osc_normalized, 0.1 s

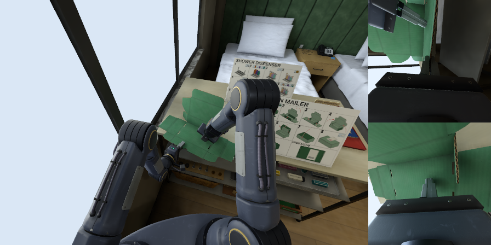R 559 -244 18, 45 2 -89, -64 -68 -34, 0. L 542 -114 8, 71 -67 -21, -16 15 -98, 3. Base. Head -12 47. Camera 51 -18 727, 67 -14 -73, -21 -98 0

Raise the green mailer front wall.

[0.000, 0.000, 0.000, 0.000, 0.000, 0.000, 1.00, 0.003, -0.005, 0.018, 0.084, 0.083, -0.002, 1.00, 0.000, 0.000, 0.000, 0.000, 0.000]
